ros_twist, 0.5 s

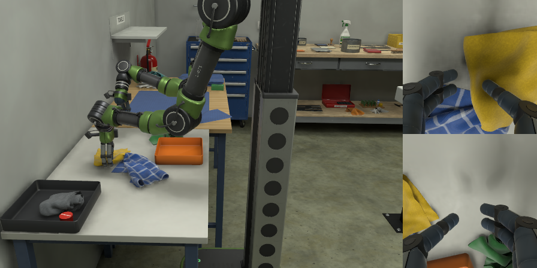R 511 -322 106, 0 0 -100, -18 -98 0, 30, tips 0 -24 145, 12 23 147, -12 23 147. L 517 -56 29, 0 0 -100, 3 -100 0, 35, tips 0 26 145, 12 -25 147, -12 -25 146. Base. Camera 141 1305 686, 0 -93 -37, -100 -1 1

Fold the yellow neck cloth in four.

right_twist: {linear: {x: 0.000, y: 0.000, z: 0.000}, angular: {x: 0.00, y: 0.00, z: 0.00}}
right_gripper: {position: 0.030}
right_thumb: {thumb_x: 0.000, thumb_y: 0.000, thumb_z: 0.000}
right_index: {index_x: 0.000, index_y: 0.000, index_z: 0.000}
right_middle: {middle_x: 0.000, middle_y: 0.000, middle_z: 0.000}
left_twist: {linear: {x: -0.019, y: 0.041, z: 0.073}, angular: {x: 0.00, y: 0.00, z: 0.04}}
left_gripper: {position: 0.035}
left_thumb: {thumb_x: 0.000, thumb_y: 0.000, thumb_z: 0.000}
left_index: {index_x: 0.000, index_y: 0.000, index_z: 0.000}
left_middle: {middle_x: 0.000, middle_y: 0.000, middle_z: 0.000}
cmd_vel: {linear: {x: 0.000, y: 0.000}, angular: {z: 0.000}}
